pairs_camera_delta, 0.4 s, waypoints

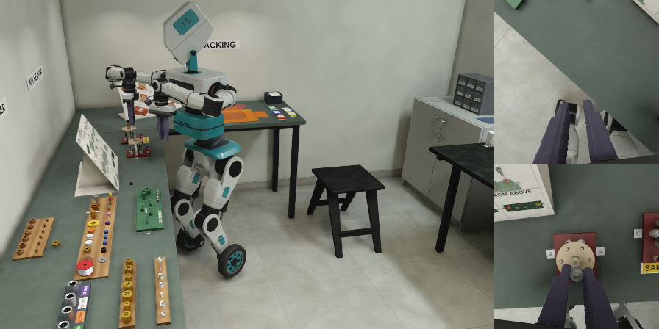R -612 -227 2333, -2 92 39, -1 -39 92, 18. L -402 -131 2119, -1 92 39, -89 -19 41, 20. Base. Camera 899, 1 -92 -39

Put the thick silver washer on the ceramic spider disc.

R: position x=+7 y=+10 z=+3 rotation rx=+0.0 ry=+0.3 rz=-0.5 grip=-4 | L: position x=+0 y=+0 z=+0 | base forward=+0 left=+0 turn_left=+0.0
